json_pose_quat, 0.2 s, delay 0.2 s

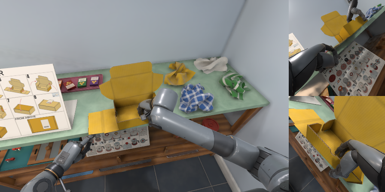R 486 -91 842, -11 1 -99, 94 33 -10, 60, tips 17 8 124, 27 85 125, 6 85 124, -16 85 121. L 419 197 779, 50 -29 -82, -71 41 -58, 0, tips 35 -77 94, 29 -110 121, 6 -40 65, -13 -37 59. Base. Camera 123 -15 1396, 67 -13 -73, -19 -98 0
{"right": {"position": [0.486, -0.091, 0.842], "rotation": [0.047, -0.577, -0.815, 0.026], "gripper": 0.060, "thumb": [0.017, 0.008, 0.124], "index": [0.027, 0.085, 0.125], "middle": [0.006, 0.085, 0.124], "ring": [-0.016, 0.085, 0.121]}, "left": {"position": [0.419, 0.197, 0.779], "rotation": [0.151, -0.476, 0.825, -0.263], "gripper": 0.000, "thumb": [0.035, -0.077, 0.094], "index": [0.029, -0.110, 0.121], "middle": [0.006, -0.040, 0.065], "ring": [-0.013, -0.037, 0.059]}, "base": [0.000, 0.000, 0.000]}

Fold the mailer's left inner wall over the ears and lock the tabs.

{"right": {"position": [0.485, -0.092, 0.826], "rotation": [0.066, -0.574, -0.815, 0.040], "gripper": 0.071, "middle": [0.006, 0.104, 0.127]}, "left": {"position": [0.446, 0.183, 0.842], "rotation": [0.113, -0.380, 0.879, -0.265], "index": [0.030, -0.110, 0.121]}}
